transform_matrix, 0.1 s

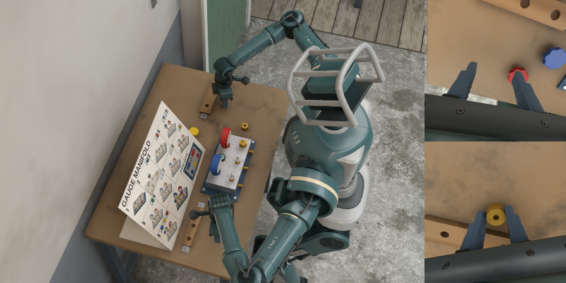R 446 -266 21, 0 1 -100, -50 86 1, 30. L 295 285 62, 0 0 -100, 8 -100 0, 56. Base. Camera 80 984 1784, 17 -51 -85, -95 -30 -1
right matrix: -0.865 -0.502 0.000 0.446 -0.502 0.865 0.006 -0.266 -0.003 0.005 -1.000 0.021; gripper: 0.030
left matrix: 0.997 0.080 0.002 0.295 0.080 -0.997 0.001 0.285 0.002 -0.001 -1.000 0.062; gripper: 0.056
base: 0.000 0.000 0.000

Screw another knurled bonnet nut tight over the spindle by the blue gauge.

right gripper: 0.000
